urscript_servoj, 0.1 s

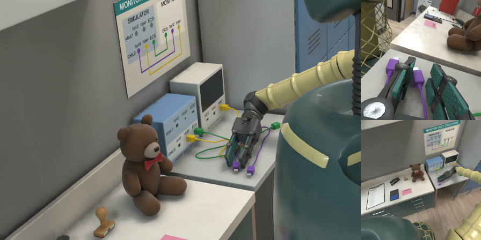R joints 94 41 57 76 -11 -83 63, 747 -183 30, -52 75 -40, 82 57 -1, 31. Torso joints 665. Base. Camera -629 703 905, 81 -42 -41, -50 -86 -10
servoj([1.6481, 0.7204, 0.9952, 1.3217, -0.1994, -1.4413, 1.1024])
rq_move(184)
set_torso([0.665])
set_base([0.000, 0.000, 0.0000])

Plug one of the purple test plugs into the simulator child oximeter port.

servoj([1.6477, 0.7185, 0.9941, 1.3212, -0.1999, -1.4422, 1.1042])
set_base([0.000, 0.000, -0.0003])
